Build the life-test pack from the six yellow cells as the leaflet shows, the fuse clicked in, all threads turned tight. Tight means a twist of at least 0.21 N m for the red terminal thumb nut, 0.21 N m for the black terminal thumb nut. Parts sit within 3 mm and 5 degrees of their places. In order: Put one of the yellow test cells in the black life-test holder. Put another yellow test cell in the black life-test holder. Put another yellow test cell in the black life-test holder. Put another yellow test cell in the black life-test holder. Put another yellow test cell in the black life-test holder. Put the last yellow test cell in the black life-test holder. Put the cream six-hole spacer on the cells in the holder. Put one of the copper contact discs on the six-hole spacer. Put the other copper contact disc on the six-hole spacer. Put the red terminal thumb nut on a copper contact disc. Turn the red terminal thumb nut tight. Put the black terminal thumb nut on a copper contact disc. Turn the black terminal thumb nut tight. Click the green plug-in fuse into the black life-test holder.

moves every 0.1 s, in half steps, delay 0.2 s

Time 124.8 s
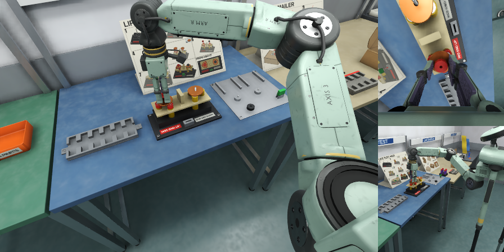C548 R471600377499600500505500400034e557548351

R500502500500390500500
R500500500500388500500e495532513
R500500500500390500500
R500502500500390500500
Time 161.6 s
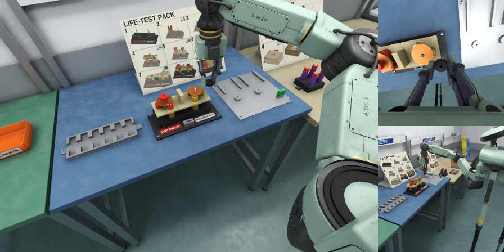C548 R508595389501600500597499525027e587558348

R466492503501462502500
R480498501500464500500
R492506502500470500500
R498510501500480500500
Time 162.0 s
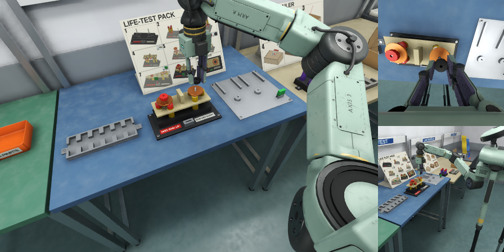C548 R498593389500600500586500551027e577558352

R500510500500478500500
R500506500500448500500e504492496
R500502500500412500500
R502498499498394501500e501506502
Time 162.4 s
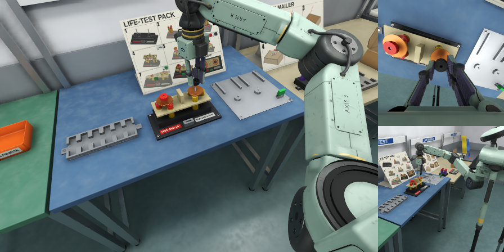C548 R498595389500600500573500568027e576560353

R500500500498390501500e502498499
R500500500500390500500
R499500498500390500500
R500502500498390501500e502500499
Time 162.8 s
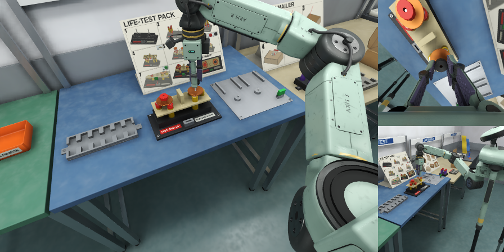C548 R498595390500600500504500600027e576559353

R501500502498392501500e500488496
R500498500500390500500
R499500498500390500500e500500500
R500502500500392500500e502496499
